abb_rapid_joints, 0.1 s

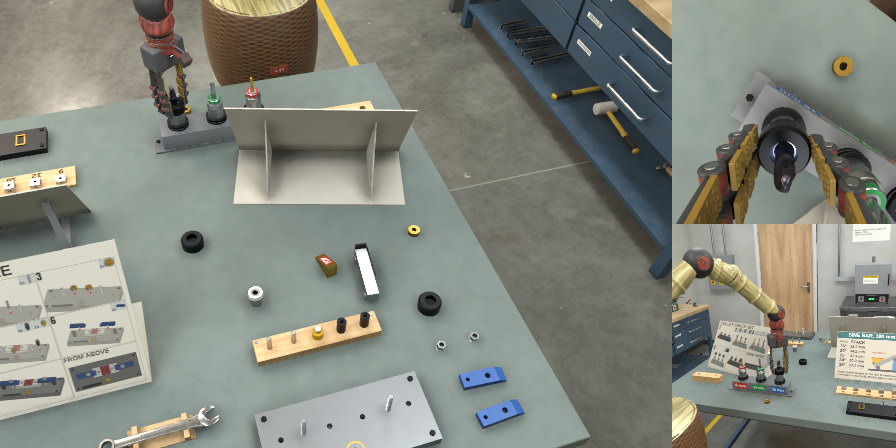R joints 38 17 30 86 0 48 110, 496 -366 125, 0 0 -100, -52 85 0, 48. Torso joints 261. Base. Camera 1791 -471 1146, -59 26 -76, 36 93 4
MoveAbsJ [38.3,16.5,29.9,85.6,0.2,48.1,110.3], vmax, fine, tool0;
g_MoveTo 48.3;
Set_torso [261.1];
Set_base [0.0,0.0,0.0];

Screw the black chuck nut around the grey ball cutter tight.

MoveAbsJ [38.4,15.9,30.3,86.1,0.3,46.7,140.7], vmax, fine, tool0;
g_MoveTo 36.6;
